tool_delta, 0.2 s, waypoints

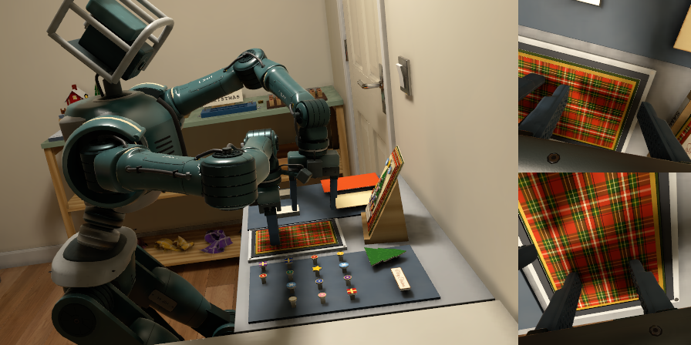R -43 515 1174, -1 100 1, 0 1 -100, 54. L 53 475 1217, -11 99 0, 99 11 0, 76. Base. Camera 535, -4 30 95, 99 15 0

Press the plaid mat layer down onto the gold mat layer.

R500500471501499500540 L540499498499503526534 B500499500
